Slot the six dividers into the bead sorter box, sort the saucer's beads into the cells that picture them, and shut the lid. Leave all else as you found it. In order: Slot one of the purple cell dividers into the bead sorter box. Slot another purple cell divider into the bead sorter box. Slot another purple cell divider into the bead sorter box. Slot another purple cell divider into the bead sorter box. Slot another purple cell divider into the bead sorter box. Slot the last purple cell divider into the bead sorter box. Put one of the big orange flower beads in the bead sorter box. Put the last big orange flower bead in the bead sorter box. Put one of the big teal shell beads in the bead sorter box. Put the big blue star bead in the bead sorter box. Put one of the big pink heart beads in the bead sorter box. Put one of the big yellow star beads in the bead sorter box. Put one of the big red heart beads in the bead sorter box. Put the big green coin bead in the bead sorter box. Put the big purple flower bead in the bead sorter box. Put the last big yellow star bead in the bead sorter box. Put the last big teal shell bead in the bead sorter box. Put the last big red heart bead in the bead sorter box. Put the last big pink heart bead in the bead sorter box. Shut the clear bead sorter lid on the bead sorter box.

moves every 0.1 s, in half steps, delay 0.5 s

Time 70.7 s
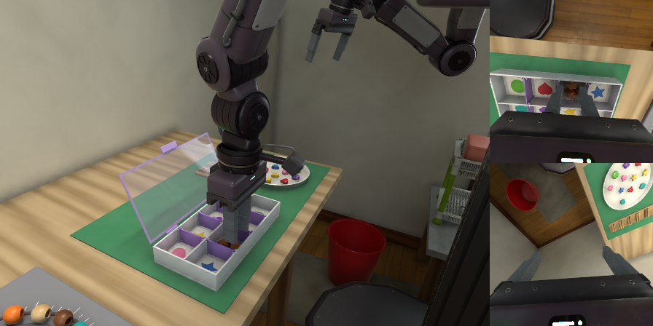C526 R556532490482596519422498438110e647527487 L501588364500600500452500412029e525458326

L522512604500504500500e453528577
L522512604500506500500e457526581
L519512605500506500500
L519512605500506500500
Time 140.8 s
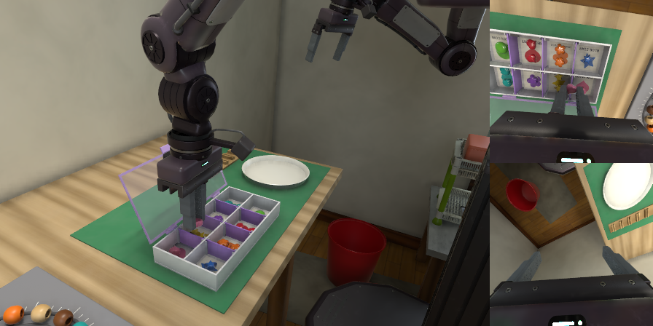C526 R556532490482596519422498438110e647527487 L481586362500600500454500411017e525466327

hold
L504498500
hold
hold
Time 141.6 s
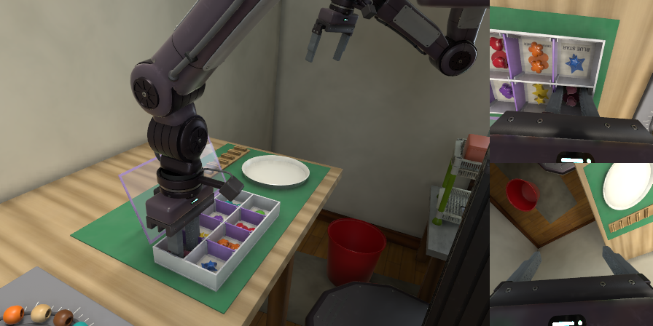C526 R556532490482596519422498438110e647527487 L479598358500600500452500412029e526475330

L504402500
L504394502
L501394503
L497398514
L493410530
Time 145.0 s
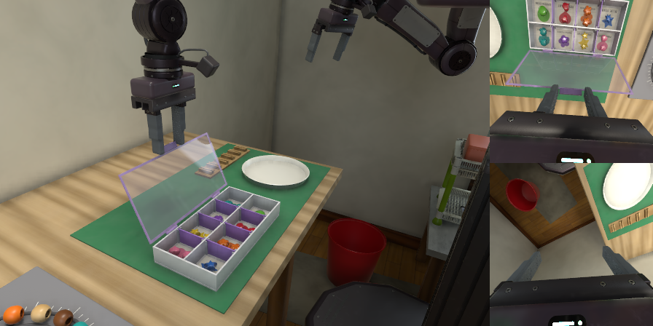C526 R556532490482596519422498438110e647527487 L468562389500600500452500412046e517473338

hold
hold
L519494494
L535486485
L548484478
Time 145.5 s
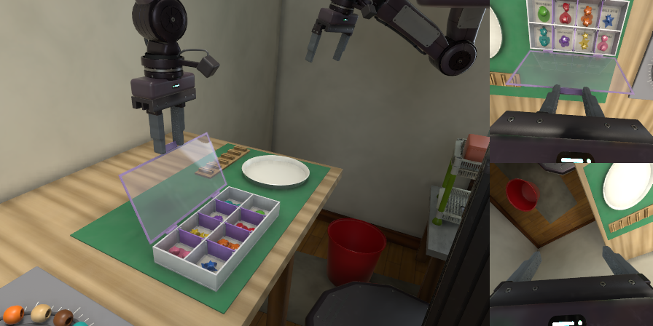C526 R556532490482596519422498438110e647527487 L468562389500600500452500412040e517473338

L555488472
L561494469
L568500466
L573510464498500499500
L574522462
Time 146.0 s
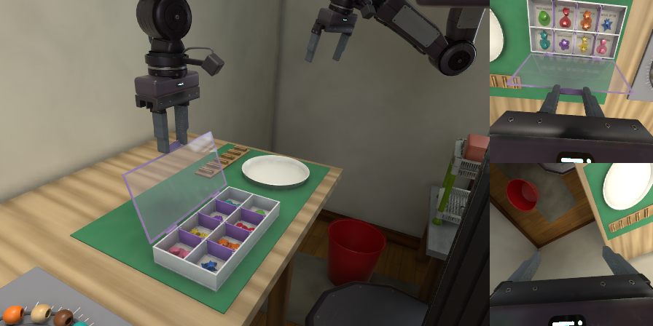C526 R556533490482597519422498438110e647527487 L471560387500600500452500412040e519471335

L574534462500500500496
L571544463500500500508
L564554468
L557562473
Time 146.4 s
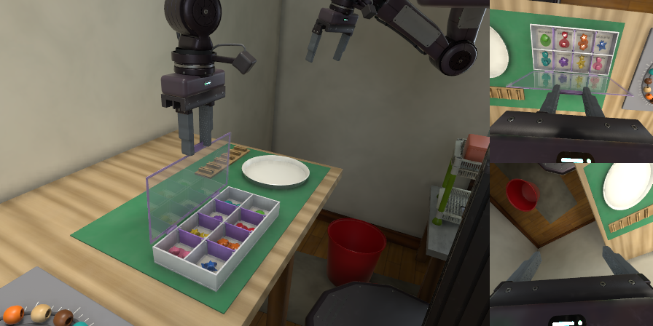C526 R557532490482596519422498438110e647527487 L484559380500600500452500412040e524458327

L545566479
L536568483
L526564489
L520560492
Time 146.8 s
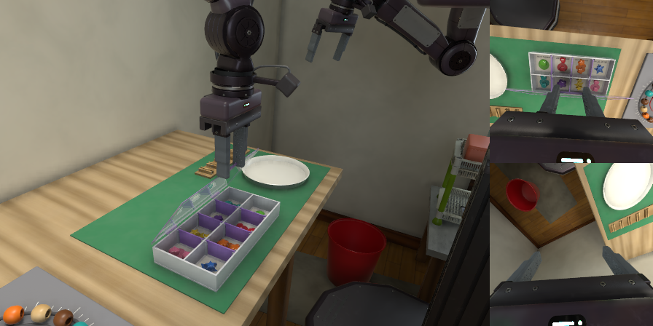C526 R556532490482596519422498438110e647527487 L497564373500600500452500412040e527446324

L514552496
L510540498
L507522499
hold
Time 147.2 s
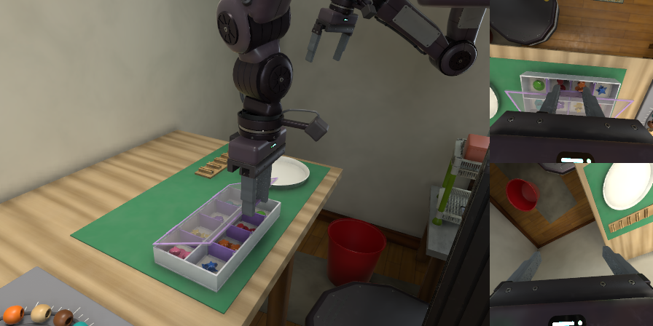C526 R556532490482596519422498438110e647527487 L508578367500600500452500412040e527451324

L504504502
hold
L504502502500500500513
L504502502
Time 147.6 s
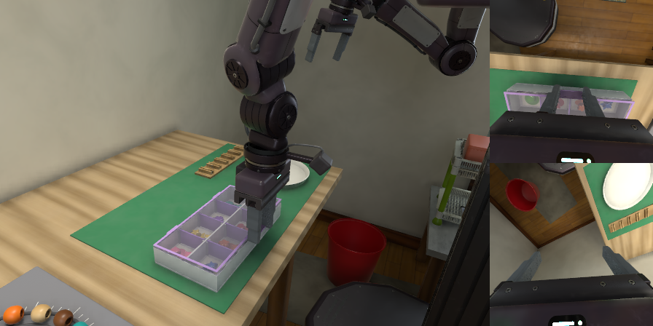C526 R556532490482596519422498438110e647527487 L511591365500600500452500412040e526460325

hold
hold
hold
hold
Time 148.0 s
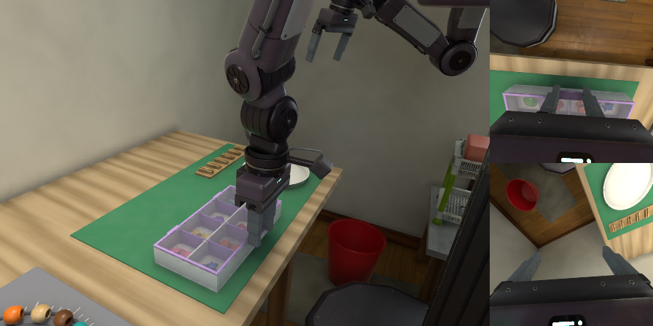C526 R556532490482596519422498438110e647527487 L511592365500600500452500412040e526460325

L502494501
L504474502
L503452506
L505434525
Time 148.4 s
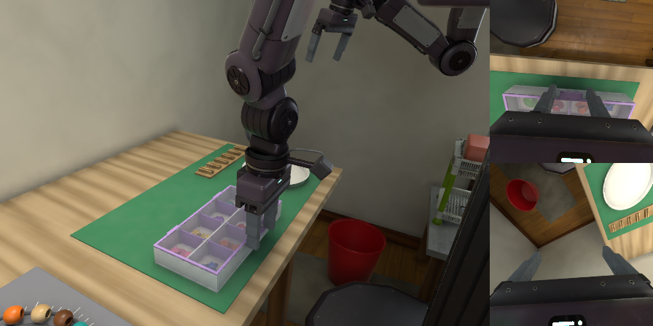C526 R556532490482596519422498438110e647527487 L511593365500600500452500412053e526461325

L508426545
L508430563
L509442573
L509456565
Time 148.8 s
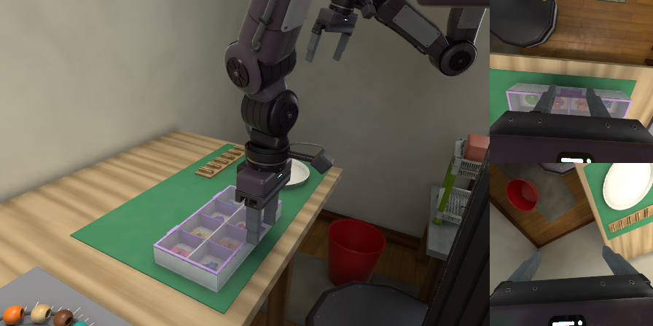C526 R556532490482596519422498438110e647527487 L511589365500600500452500412053e526458325

L508470549
L507484526
L504496509
hold
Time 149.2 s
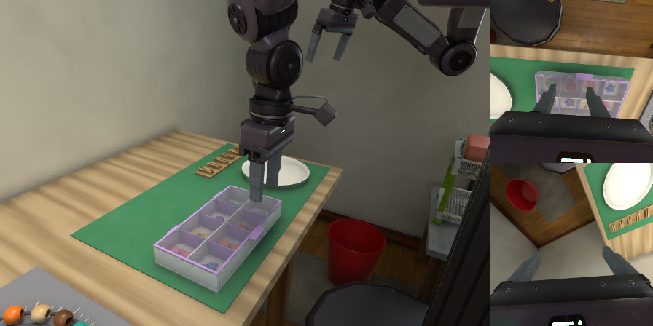C526 R556532490482596519422498438110e647527487 L512573376499600500452500412053e527451325

hold
hold
hold
L504502505
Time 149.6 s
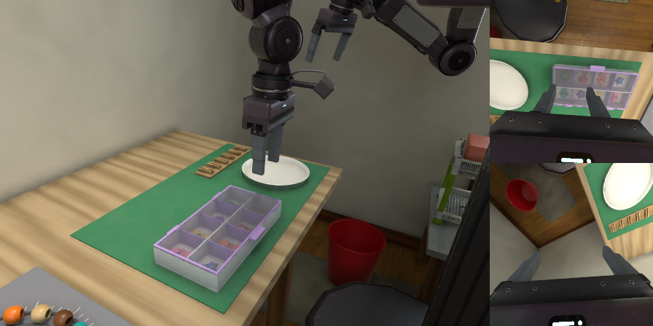C526 R556532490482596519422498438110e647527487 L513567384499600500452500412053e525455325

hold
L504502505
hold
L504502502
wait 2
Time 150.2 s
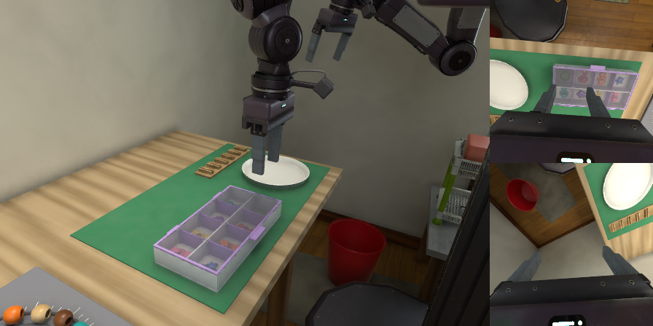C526 R556532490482596519422498438110e647527487 L513567384500600500452500412053e525456326

hold
hold
hold
hold
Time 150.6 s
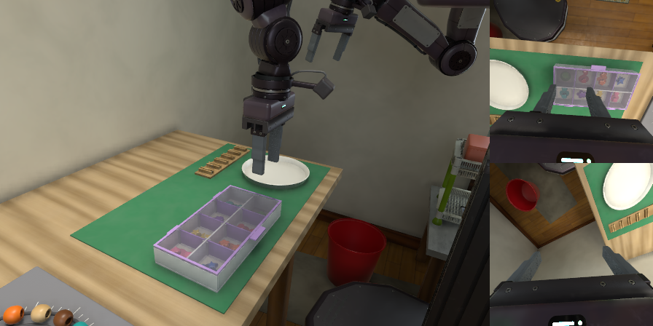C526 R556532490482596519422498438110e647527487 L513568384500600500452500412053e525456326

hold
hold
hold
hold
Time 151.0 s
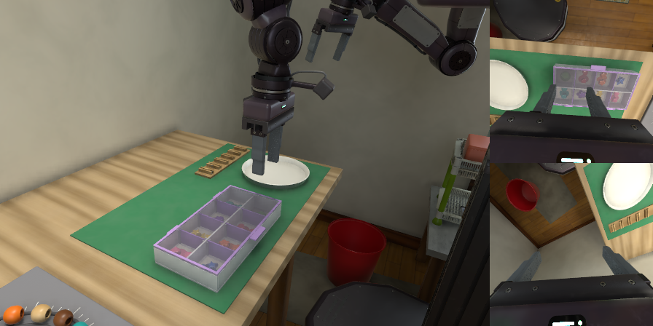C526 R556532490482596519422498438110e647527487 L513568384500600500452500412053e525456326

hold
hold
hold
hold
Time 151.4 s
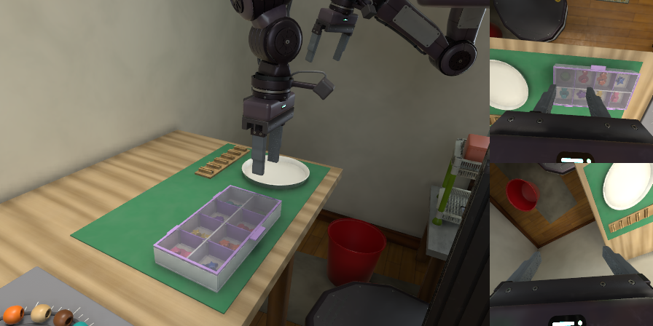C526 R556532490482596519422498438110e647527487 L513568384500600500452500412053e525456326

done
